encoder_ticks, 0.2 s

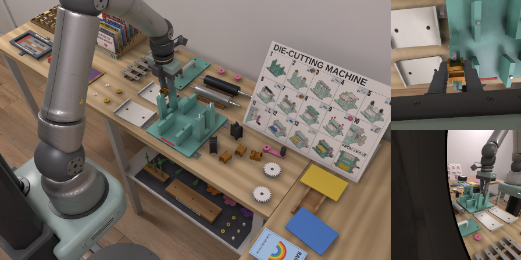R joints -4 26 7 114 -4 41 12, 495 79 135, -1 1 -100, 1 -100 -1, 25. Torso joints 531. Camera -168 -634 981, 50 45 -74, 63 -78 -5
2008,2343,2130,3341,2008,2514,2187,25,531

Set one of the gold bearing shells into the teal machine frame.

2006,2349,2128,3339,2007,2513,2189,16,531
